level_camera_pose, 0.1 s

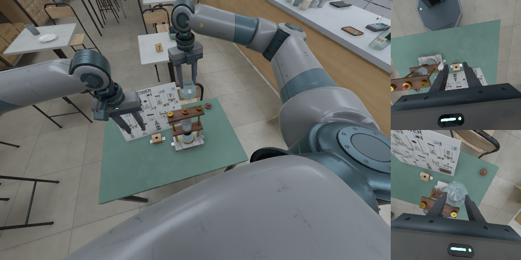R -37 421 519, 0 100 1, 89 0 46, 55. L -239 448 278, 0 100 0, -96 0 -27, 46. Base. Camera 806, 0 86 52, 100 0 0
R491605380500600501589500546055 L440612320500600500404500473046 B500500500

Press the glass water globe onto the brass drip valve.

R490591366500600500581500559040 L437611317500600500404500473046
